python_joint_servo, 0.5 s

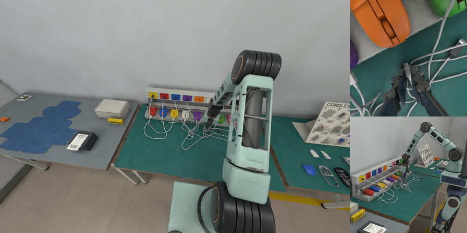R joints 5 52 4 103 -8 22 16, 534 -18 29, 7 0 -100, -21 -98 -1, 11. Torso joints 438. Base. Camera -3 146 770, 64 9 -76, 14 -99 0
arm.servo_j([0.083, 0.901, 0.061, 1.796, -0.134, 0.379, 0.284])
arm.gripper.move(0.011)
torso.move(0.438)
base.move(0.000, 0.000, 0.000)

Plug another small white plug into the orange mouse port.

arm.servo_j([0.091, 0.855, 0.071, 1.804, -0.134, 0.427, 0.269])
arm.gripper.move(0.000)
